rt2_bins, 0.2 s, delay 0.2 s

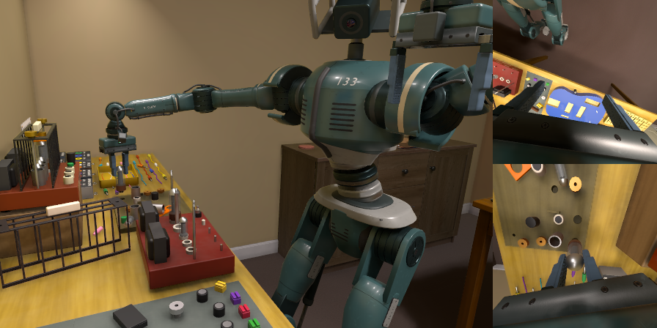R 480 -590 100, 0 0 -100, 99 17 0, 30. L 252 332 409, 0 0 -100, 0 100 0, 110. Base. Camera 767 612 437, -54 -80 -25, -83 56 2

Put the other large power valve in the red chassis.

0 126 155 154 128 128 128 255 128 128 128 128 128 128 0 128 128 128
